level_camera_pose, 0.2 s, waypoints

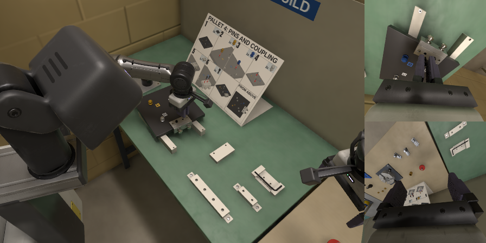R 316 501 228, 0 100 0, -26 0 96, 94. L 0 745 675, 0 100 0, -63 0 -77, 9. Base. Camera 847, 0 77 64, 100 0 0
R579625307500600500474500596094 L500686419500600500437500423009 B500500500

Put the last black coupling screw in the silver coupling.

L500687419500600500437500423000
